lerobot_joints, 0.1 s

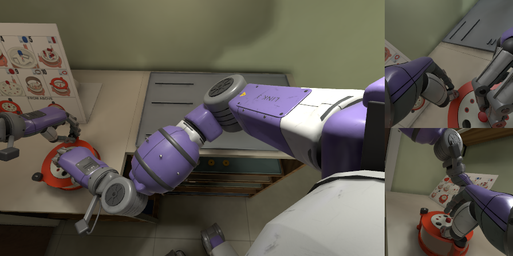R joints 74 10 -109 103 -32 -71 120, 412 180 74, 44 51 -74, 81 14 58, 30, tips 16 25 124, 24 70 126, 7 70 125, -10 40 66. L joints 97 51 -102 92 91 -31 -18, 521 158 64, 1 -1 -100, -59 81 -1, 5, tips 25 -38 122, 21 -59 125, 3 -57 124, -10 -43 56. Torso joints 464. Base. Head -29 60. Camera 128 -33 535, 44 -25 -86, -49 -87 0
{"right_j1.pos": 74.3, "right_j2.pos": 10.1, "right_j3.pos": -108.7, "right_j4.pos": 102.7, "right_j5.pos": -32.0, "right_j6.pos": -71.2, "right_j7.pos": 119.8, "right_grip.pos": 31, "right_thumb_x.pos": 15.7, "right_thumb_y.pos": 25.4, "right_thumb_z.pos": 123.6, "right_index_x.pos": 23.9, "right_index_y.pos": 70.1, "right_index_z.pos": 125.8, "right_middle_x.pos": 6.5, "right_middle_y.pos": 69.7, "right_middle_z.pos": 125.2, "right_ring_x.pos": -10.1, "right_ring_y.pos": 40.1, "right_ring_z.pos": 66.0, "left_j1.pos": 97.4, "left_j2.pos": 51.3, "left_j3.pos": -101.7, "left_j4.pos": 92.4, "left_j5.pos": 91.4, "left_j6.pos": -30.8, "left_j7.pos": -18.3, "left_grip.pos": 5, "left_thumb_x.pos": 25.4, "left_thumb_y.pos": -38.0, "left_thumb_z.pos": 122.3, "left_index_x.pos": 21.2, "left_index_y.pos": -59.3, "left_index_z.pos": 125.3, "left_middle_x.pos": 3.3, "left_middle_y.pos": -57.3, "left_middle_z.pos": 124.2, "left_ring_x.pos": -9.9, "left_ring_y.pos": -42.9, "left_ring_z.pos": 55.5, "t1.pos": 464.4, "forward.pos": 0.0, "left.pos": 0.0, "turn_left.pos": 0.0, "pan.pos": -29.2, "tilt.pos": 59.6}

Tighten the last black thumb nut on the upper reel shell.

{"right_j1.pos": 73.8, "right_j2.pos": 9.8, "right_j3.pos": -109.3, "right_j4.pos": 101.3, "right_j5.pos": -32.3, "right_j6.pos": -70.6, "right_j7.pos": 120.3, "right_grip.pos": 60, "right_thumb_x.pos": 8.2, "right_thumb_y.pos": -1.9, "right_thumb_z.pos": 123.6, "right_index_x.pos": 24.5, "right_index_y.pos": 69.5, "right_index_z.pos": 126.0, "right_middle_x.pos": 6.6, "right_middle_y.pos": 69.8, "right_middle_z.pos": 125.2, "right_ring_x.pos": -10.0, "right_ring_y.pos": 40.1, "right_ring_z.pos": 66.1, "left_j1.pos": 95.0, "left_j2.pos": 49.8, "left_j3.pos": -97.0, "left_j4.pos": 87.0, "left_j5.pos": 103.7, "left_j6.pos": -36.6, "left_j7.pos": -38.6, "left_grip.pos": 0, "left_thumb_x.pos": 11.4, "left_thumb_y.pos": -71.0, "left_thumb_z.pos": 103.3, "left_index_x.pos": 19.2, "left_index_y.pos": -35.3, "left_index_z.pos": 114.2, "left_middle_x.pos": 4.7, "left_middle_y.pos": -37.3, "left_middle_z.pos": 112.5, "left_ring_x.pos": -9.8, "left_ring_y.pos": -42.5, "left_ring_z.pos": 55.8, "t1.pos": 464.0, "forward.pos": 0.0, "left.pos": 0.1, "turn_left.pos": 0.0, "pan.pos": -29.3, "tilt.pos": 59.6}
